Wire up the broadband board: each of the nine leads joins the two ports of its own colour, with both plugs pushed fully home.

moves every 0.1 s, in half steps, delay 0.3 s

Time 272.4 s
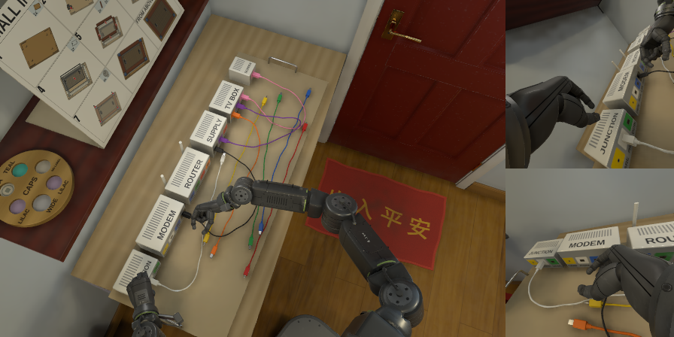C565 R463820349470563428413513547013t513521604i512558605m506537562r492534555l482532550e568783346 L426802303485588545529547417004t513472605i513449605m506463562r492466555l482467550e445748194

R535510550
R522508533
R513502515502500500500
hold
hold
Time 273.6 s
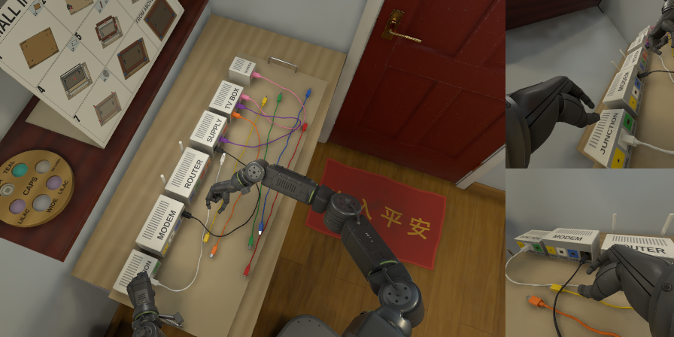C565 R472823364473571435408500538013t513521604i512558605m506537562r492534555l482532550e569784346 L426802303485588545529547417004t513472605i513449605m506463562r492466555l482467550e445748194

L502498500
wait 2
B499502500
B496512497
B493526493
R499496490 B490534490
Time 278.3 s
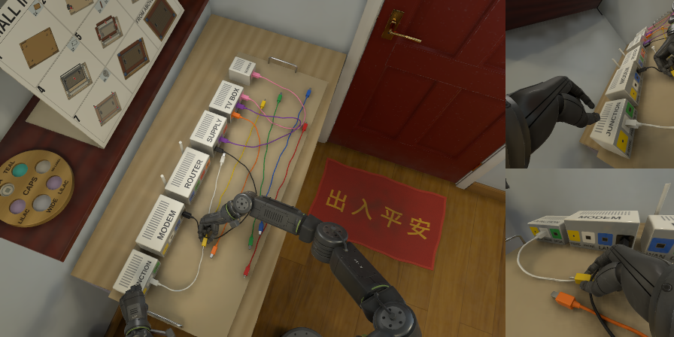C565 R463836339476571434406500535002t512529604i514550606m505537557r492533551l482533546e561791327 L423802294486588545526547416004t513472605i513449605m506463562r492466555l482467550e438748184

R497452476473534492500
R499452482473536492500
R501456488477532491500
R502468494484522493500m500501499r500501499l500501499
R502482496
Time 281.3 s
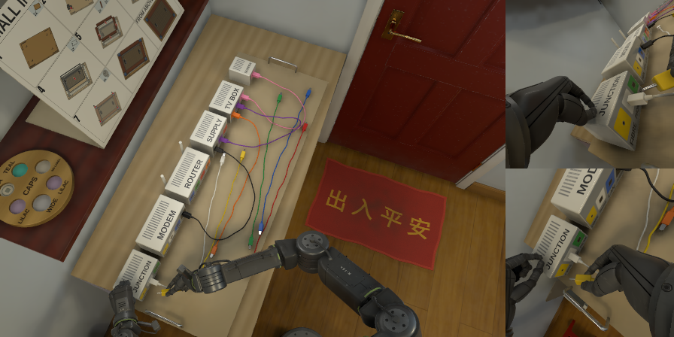C565 R438823298424545454503574567002t511529604i514549606m505538552r491536547l481535542e544789318 L409824301486588545526547416000t514461600i513449605m506463562r492466555l482467550e439767196

R481516485477538483500 Lt498521506
R483516489479534487500e464496466 Lt498523506
R483518491481530489500e468492470 L502512500t498525506
R480524497e472494472 Lt498527505
R478528499494510496500 Lt498529505
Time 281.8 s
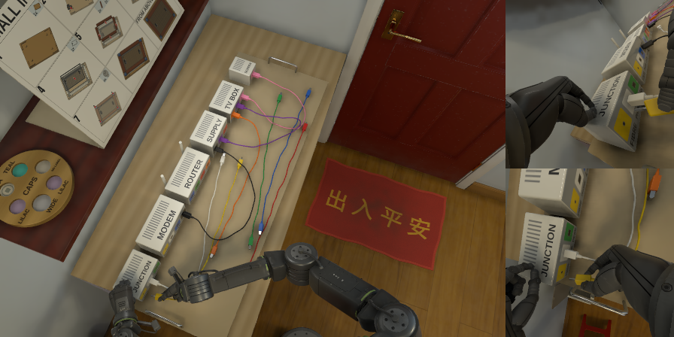C565 R433827294418548468528582550002t511529604i514549606m505538552r491536547l481535542e536790310 L409823301486588546526548416000t513463601i513449605m506463562r492466555l482467550e439767196

R482522501 Lt499531505
Lt499532505
R498504500 Lt498534504
Lt498535503
Lt498537503
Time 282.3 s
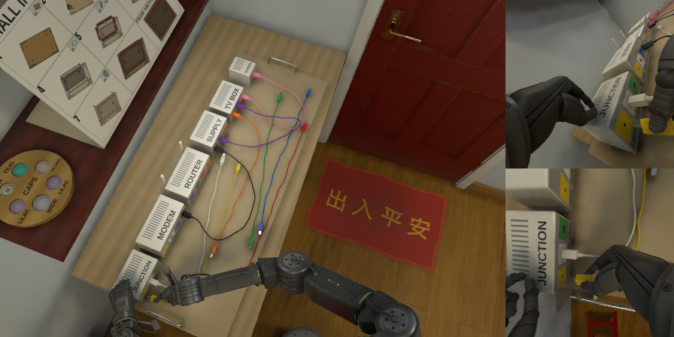C565 R429831294417548472534584543002t511529604i514549606m505538552r491536547l481535542e531789305 L409823302486588546526548416000t513464602i513449605m506463562r492466555l482467550e439767196

Lt498538503
Lt499539502
Lt499540502
R498502502 Lt499539502
Lt499538502
hold
Lt500537502
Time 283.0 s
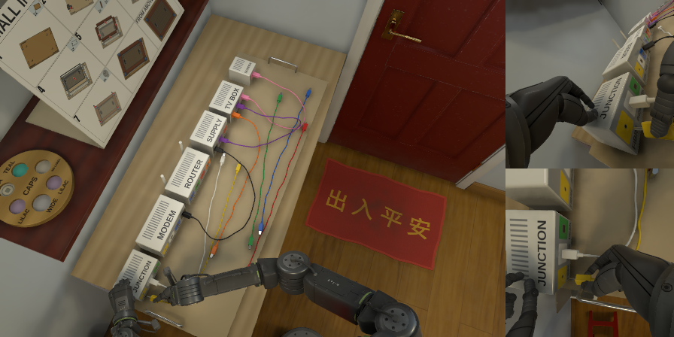C565 R429832294417548472534584543002t511529604i514549606m505538552r491536547l481535542e531789305 L409823302486588546526548416000t513466603i513449605m506463562r492466555l482467550e439767196

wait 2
R492500502500508500500e490490497
R486502503500516502500e484482493 Lt500537503
R484502505500516502500e482478493 L502520496
R488500503e486480495
R492500502e488482499 Lt500538502
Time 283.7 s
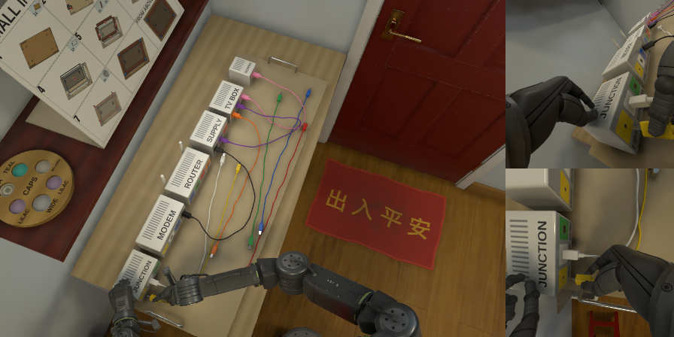C565 R428832295416548475536584541002t511529604i514549606m505538552r491536547l481535542e530788304 L409823302486588546526548416000t513465602i513449605m506463562r492466555l482467550e439767196

R492498504e490484499
R492500504e490484499
R494500504e490486499
R496500502 Lt500539503
hold
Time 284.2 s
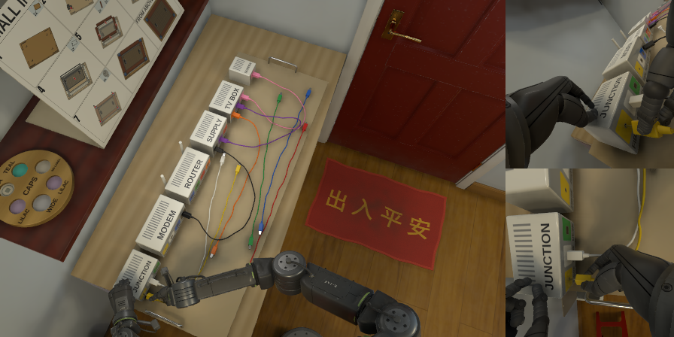C565 R426832296415548479537584540002t510529604i514549606m505538552r491536547l481535542e528784304 L409823302486588546526548416000t514466601i513449605m506463562r492466555l482467550e439767196

Lt500540503
Lt500539503
L504520498
hold
hold
hold
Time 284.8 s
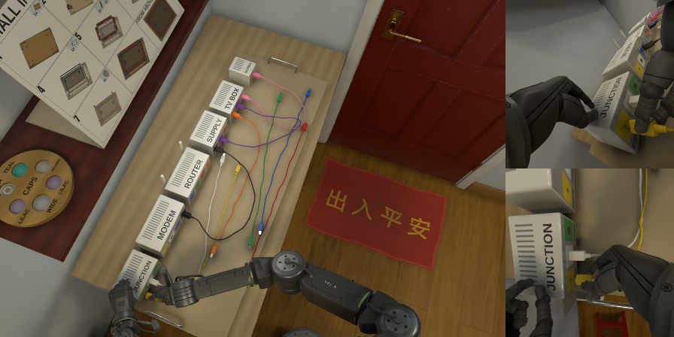C565 R426832296415548479537584540002t510529604i514549606m505538552r491536547l481535542e527783304 L409823302486588546526548416000t514466602i513449605m506463562r492466555l482467550e439767196

Lt499538503
hold
hold
hold
hold
hold
hold
Lt500537503
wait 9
Lt500536503
hold
hold
hold
hold
hold
R498500502500502498500
R496500502 L502522498
R494500502498504496500 Lt500536503
R492500502e485486491
R490500503498504496500e483482487 L502524498t499536503
R488498503498504496500e481480485 Lt499535504
R486498501498502494500
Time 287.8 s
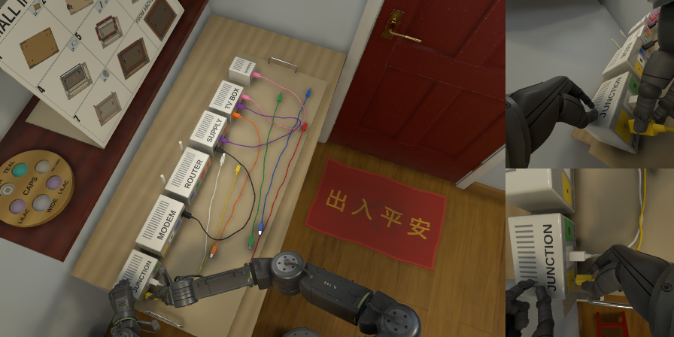C565 R425832296415549480539584539002t510529604i514549606m505538552r491536547l481535542e526782303 L409823302486588546526548416000t514466601i513449605m506463562r492466555l482467550e439767197

R486496499498502496500 L502524498
R486496501 Lt499535504
R484498503 L502524500
Rt506526488i505472486 Lt499535504
R488500503500500500500
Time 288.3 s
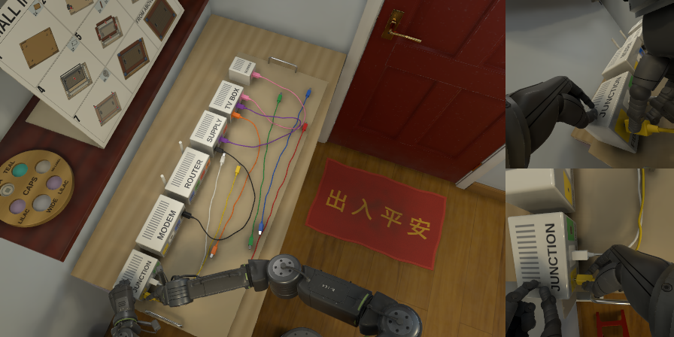C565 R424831296416551481542583537001t509530604i513550606m505538552r491536547l481535542e523779300 L409823301486588546526548416000t514465601i513449605m506463562r492466555l482467550e439767197

hold
hold
hold
hold
Lt500534504
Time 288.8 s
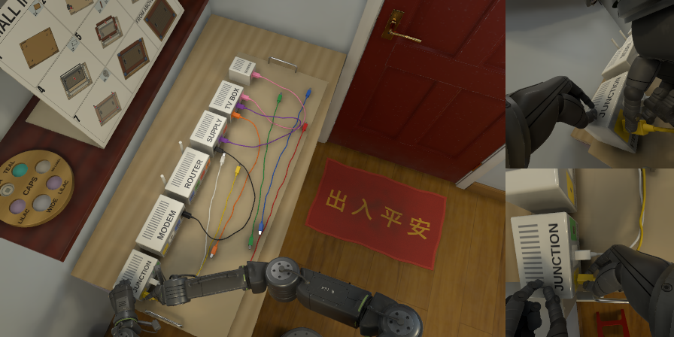C565 R423831297416552481543583536001t508531603i513551606m505538552r491536547l481535542e522779298 L409823302486588546526548416000t513465601i513449605m506463562r492466555l482467550e439767197

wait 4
Lt500533505
hold
Lt500532505
hold
hold
hold
Lt500531505
hold
hold
Lt501530505
Lt501530506
hold
Lt501530506
hold
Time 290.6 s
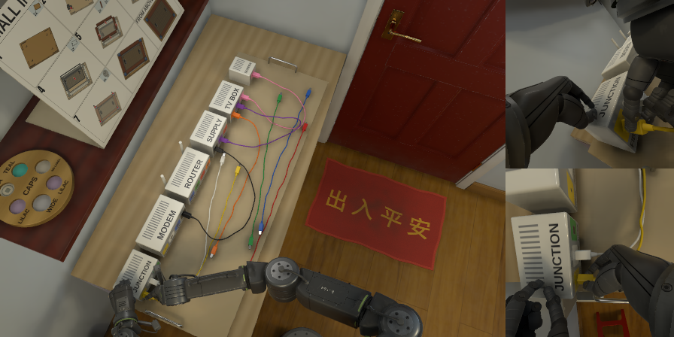C565 R423831297416552481543583536001t508531603i513551606m505538552r491536547l481535542e522779298 L409823302486588546526548416000t513465600i513449605m506463562r492466555l482467550e439767197

R494500498500500500500t507523490i505473487m500500501l500500501
R498502500t506513495i503483493m500500502r500499502l500500502 Lt500532504
R502502502t505497500i500499498m500499505r500499503l501499504 Lt500533504
Rt504490501i499506499m500497507r500499504l501498506
R504504500t504489501i498507499m500499507r500499504 Lt499534504
R512504493500496504500t503491501i499507500m500499504e517522515
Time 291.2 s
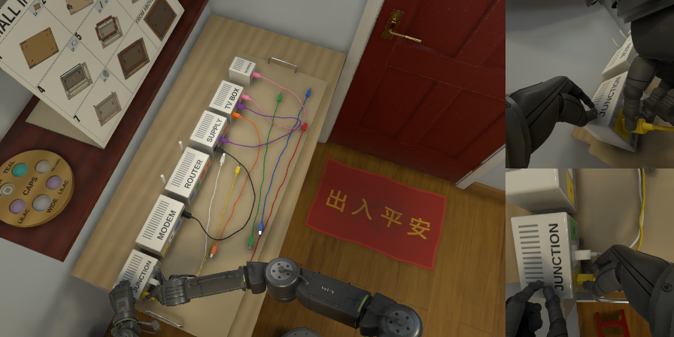C565 R423831296416552482543582536002t509530604i514552606m505538555r491535549l481535544e522779299 L409823301486588546526548416000t514464601i513449605m506463562r492466555l482467550e439767196

R521506489502494506500t501500500i499501500m500500502r500500504l501499502e531540522
R527504488503494510500t500504500m500500502r501500504l501500501e539554522 Lt498534505
R527502490505496510500t499504500i499497500r501500505e539554516
Rm500501501 Lt498534505
Ri500498500r500499503 Lt498534504
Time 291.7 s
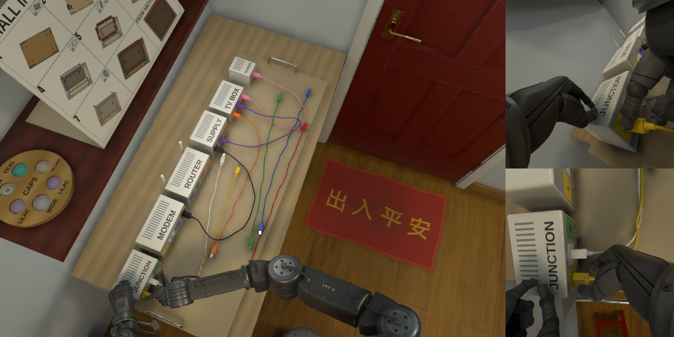C565 R425832295416550480540583539011t513522604i512557605m505536562r491534555l482533550e526784302 L409823301486588546526548416000t514464601i513449605m506463562r492466555l482467550e439767196

Rr500499501 Lt498534504
hold
Rr499500499 Lt498535504
Rr499501497
Rr500500498 Lt497535504
Rr500500498
Rr500500499
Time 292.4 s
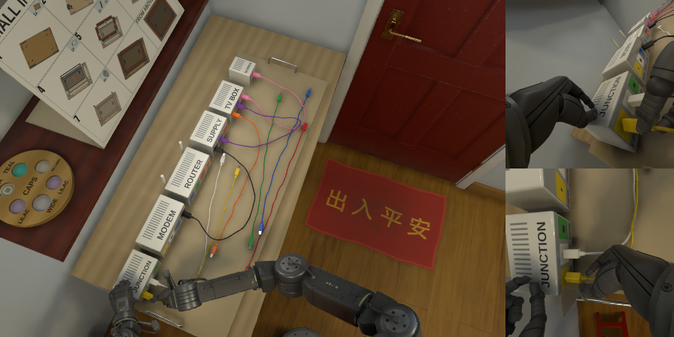C565 R428832294414548480537584540009t513524605i513554605m506537563r491534557l482533550e529788303 L409823301486588546526548416000t514465601i513449605m506463562r492466555l482467550e439767196

R498502502 Lt498534504
hold
hold
Lt498534505
Lt498533505
hold
hold
hold
Lt498532505
hold
hold
hold
Lt498531505
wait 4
Lt498530505
hold
hold
Lt499530506
hold
Lt499530506
Rt500503500i500499500
Rt500505500i500496500 L502524502t498531505
R500504502t500505500e498494504 L502526502
